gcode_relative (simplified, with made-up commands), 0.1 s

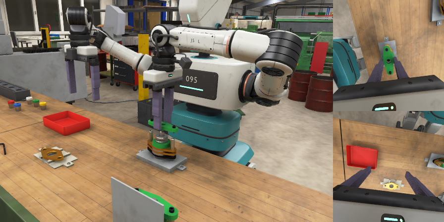R 400 -292 177, 0 0 -100, 1 100 0, 128. L 349 31 129, 0 0 -100, 100 0 0, 37. Base. Camera 934 496 418, -75 -58 -32, -62 79 2

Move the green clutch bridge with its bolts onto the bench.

T2 G91 G1 X0.1 Y18.1 Z2.3 A0.0 B0.0 C0.0 S0.4
